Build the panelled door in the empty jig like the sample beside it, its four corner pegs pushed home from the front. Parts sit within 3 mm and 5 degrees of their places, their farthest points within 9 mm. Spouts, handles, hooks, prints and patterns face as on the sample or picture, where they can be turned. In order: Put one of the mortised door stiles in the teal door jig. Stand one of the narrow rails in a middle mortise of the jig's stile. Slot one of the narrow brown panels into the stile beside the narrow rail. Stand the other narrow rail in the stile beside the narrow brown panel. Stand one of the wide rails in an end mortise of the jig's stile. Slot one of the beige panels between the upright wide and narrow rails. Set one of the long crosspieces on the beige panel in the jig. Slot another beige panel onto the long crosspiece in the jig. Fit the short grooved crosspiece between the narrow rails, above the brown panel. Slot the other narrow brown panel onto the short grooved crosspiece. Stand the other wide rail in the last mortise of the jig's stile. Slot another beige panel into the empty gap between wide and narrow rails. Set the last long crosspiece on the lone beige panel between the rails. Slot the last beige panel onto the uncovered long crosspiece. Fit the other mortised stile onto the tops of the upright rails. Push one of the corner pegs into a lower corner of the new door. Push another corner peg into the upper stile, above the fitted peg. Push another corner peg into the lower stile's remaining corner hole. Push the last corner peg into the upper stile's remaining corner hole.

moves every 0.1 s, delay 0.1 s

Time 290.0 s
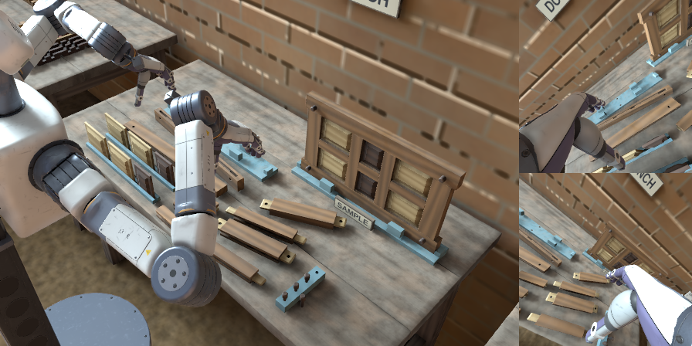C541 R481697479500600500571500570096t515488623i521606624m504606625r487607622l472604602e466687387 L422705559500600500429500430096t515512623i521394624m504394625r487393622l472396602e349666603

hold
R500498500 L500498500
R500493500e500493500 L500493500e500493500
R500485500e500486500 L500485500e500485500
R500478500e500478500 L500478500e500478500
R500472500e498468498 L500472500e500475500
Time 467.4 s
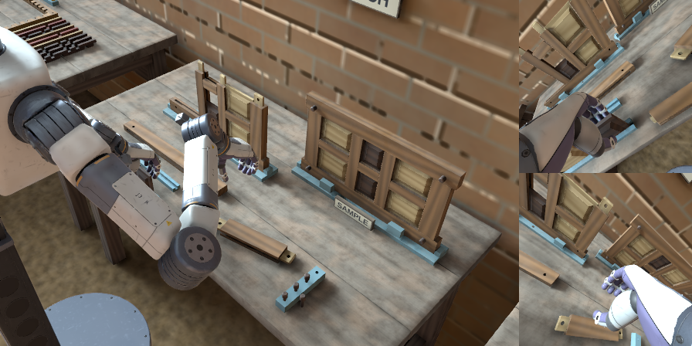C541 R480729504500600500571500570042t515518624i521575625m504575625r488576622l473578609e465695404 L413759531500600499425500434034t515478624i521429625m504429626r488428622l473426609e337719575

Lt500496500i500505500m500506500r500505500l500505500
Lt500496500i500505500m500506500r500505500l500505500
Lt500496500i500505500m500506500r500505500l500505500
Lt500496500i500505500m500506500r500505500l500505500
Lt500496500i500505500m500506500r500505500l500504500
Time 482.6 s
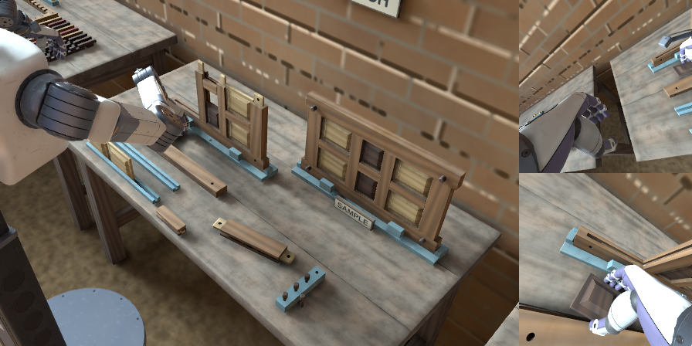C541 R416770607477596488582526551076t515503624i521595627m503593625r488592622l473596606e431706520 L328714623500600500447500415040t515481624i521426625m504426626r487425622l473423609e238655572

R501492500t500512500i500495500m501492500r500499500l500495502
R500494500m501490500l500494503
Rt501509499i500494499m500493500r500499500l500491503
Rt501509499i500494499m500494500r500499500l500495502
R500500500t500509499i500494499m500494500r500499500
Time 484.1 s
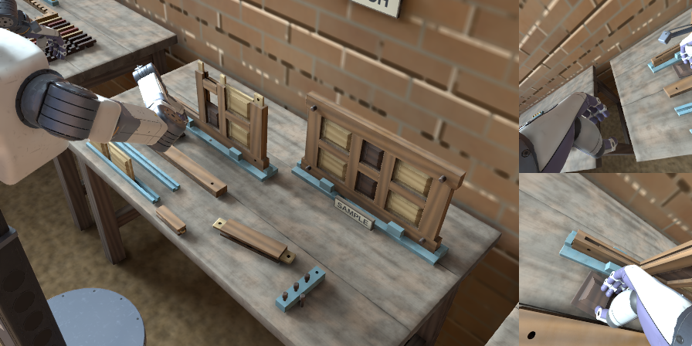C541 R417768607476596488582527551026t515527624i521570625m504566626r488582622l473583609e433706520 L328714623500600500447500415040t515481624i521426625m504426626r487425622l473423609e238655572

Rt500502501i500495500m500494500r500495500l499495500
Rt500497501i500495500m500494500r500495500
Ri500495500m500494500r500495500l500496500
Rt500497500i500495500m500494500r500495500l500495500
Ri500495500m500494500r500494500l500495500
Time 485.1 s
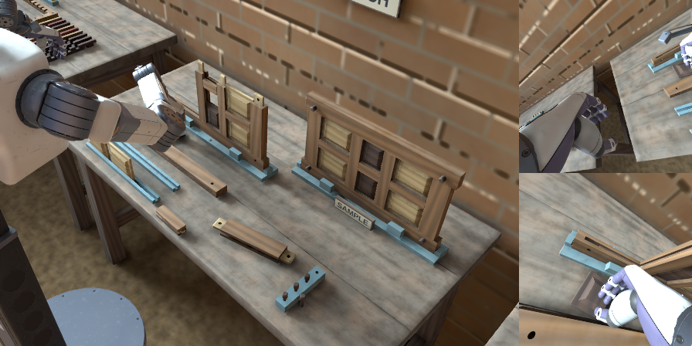C541 R417768607476596488582527551013t515525625i521554626m504550626r488565622l472568609e433706520 L328714623500600500447500415040t515481624i521426625m504426626r487425622l473423609e238655572

Rt501511498i500497498m500498498r500487500l500485500
Rt500507500i500498500m500500499r500494499l500494500
Rt500504501m500501501r500494499l501493500
Rt500503501
Rt499500500i500505500m500510501r500507500l500502500
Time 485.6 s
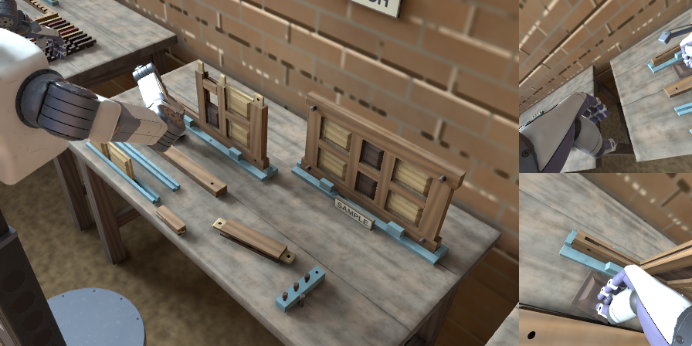C541 R417768607476596488582527551002t515533625i521551626m504550625r488552621l472555610e433706520 L328714623500600500447500415040t515481624i521426625m504426626r487425622l473423609e238655572

R501501499504501497500t500487499i500520500m500524501r500522501l500520499
R501501498508502494500t500475499i500529500m500527500r500527501l499525501
R501502497510503491500t500466500i500534500m500534499r500530501l500531499
R501502498510503491500i500529499m500525499r500521500l500525496
R502503498511503491500t500485500i500518499m500518499r500516499
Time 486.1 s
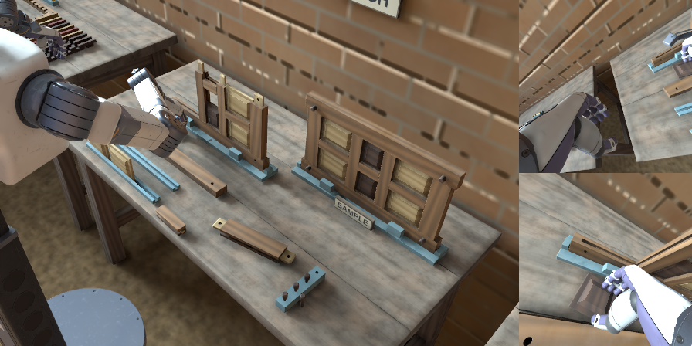C541 R418768607484599498585514551066t515505625i521585626m504587626r488585623l471587610e434708517 L328714623500600500447500415040t515481624i521426625m504426626r487425622l473423609e238655572

R502503498510503492500m500507500r500510499l501507497
R501502498507502494500m500502500
hold
Rt501502500
hold
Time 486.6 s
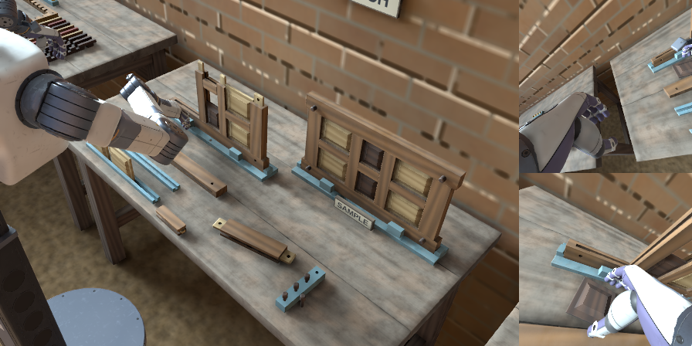C541 R418768607493599511587501549088t515495624i521597625m504598625r487598622l473598606e435711514 L328714623500600500447500415040t515481624i521426625m504426626r487425622l473423609e238655572

R500506499
R501508499500501499500t501503500
R501509499
R500510499t501504501
Rt501505501
hold
Rt502506501
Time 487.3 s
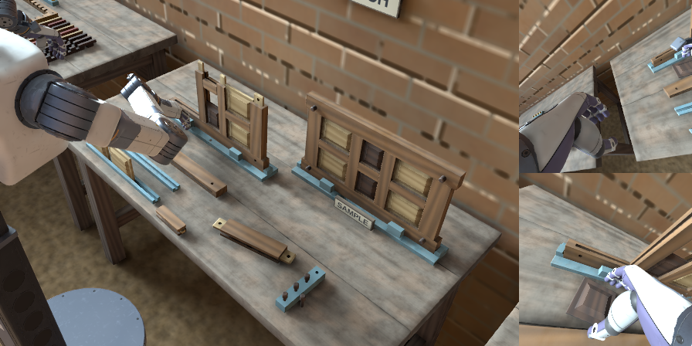C541 R419768607492599510588502548089t514494623i521597625m504598625r487598622l473598606e434711514 L328714623500600500447500415040t515481624i521426625m504426626r487425622l473423609e238655572

Rt502506502
Rt502507502
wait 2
R500504499t501508501i500494500m500495500r500496500l500496502
R500499499t501506500
R501499500i500494500m500495500r500496500l500496502
R503500501t500505500m500496500r500496500l500497501
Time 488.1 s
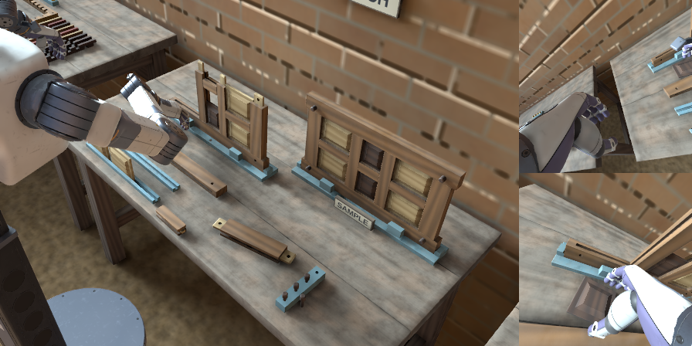C541 R418768607492599510588502548081t515497624i521593625m504594625r488595622l473595607e435711514 L328714623500600500447500415040t515481624i521426625m504426626r487425622l473423609e238655572

R503503501m500499500r500496500
R502506501t500509501i500496500m500498500
R502510500t501515501i500493501m500497500
R501513500t501518501i500493501m500496500
R501514499t501513501i500499500m500500499r500502500l500501500
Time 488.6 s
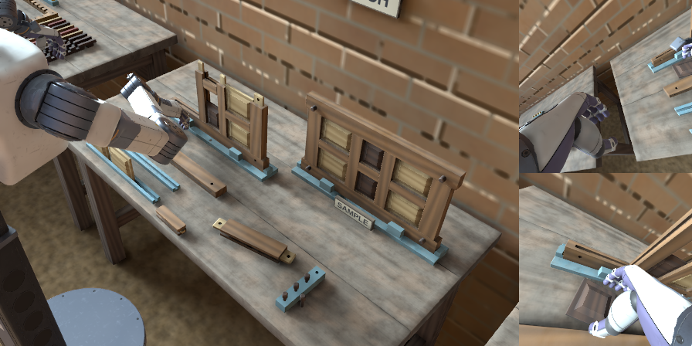C541 R419768607493599511588501548074t514499624i521587625m504590625r488591622l473592608e434711514 L328714623500600500447500415040t515481624i521426625m504426626r487425622l473423609e238655572

Rt501503501i500508500m500506500r500505500l500504499
R502514498t502496500i500514499m500509500r500507500l500506498
R501514497t502496500m500507500
R498513496t502497501m500504500
Rm500505500
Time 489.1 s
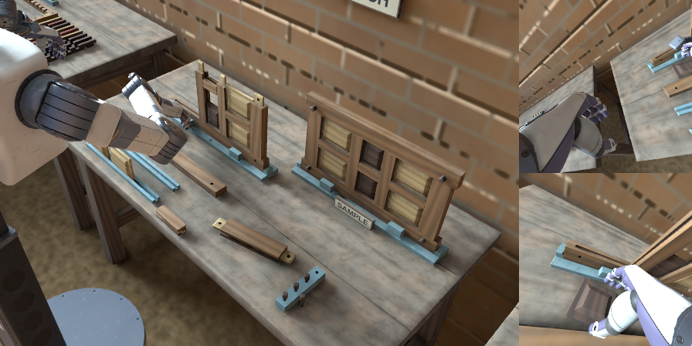C541 R419768607492599510588502548082t514498624i521596625m504594625r487597622l473597606e434711514 L328714623500600500447500415040t515481624i521426625m504426626r487425622l473423609e238655572

Rt502496500
Rt502496499
Rt502496499m500504499
hold
hold
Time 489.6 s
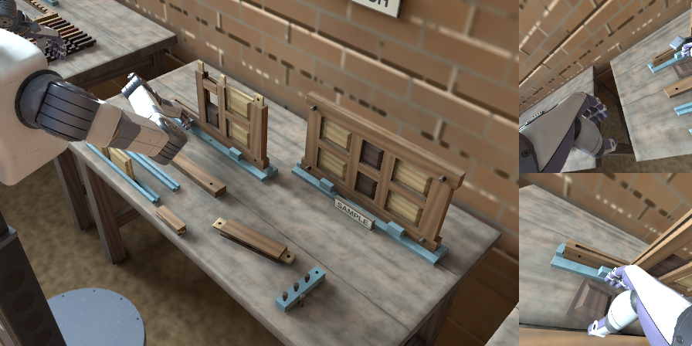C541 R419768607492599510588502548085t515496625i521597625m504596625r487598622l472598606e434711514 L328714623500600500447500415040t515481624i521426625m504426626r487425622l473423609e238655572

Rm499504500
R499509498e500500499
R500501499
R501497500t500504500i500494500m500496500r500496500l500499501
R502496501t499505500
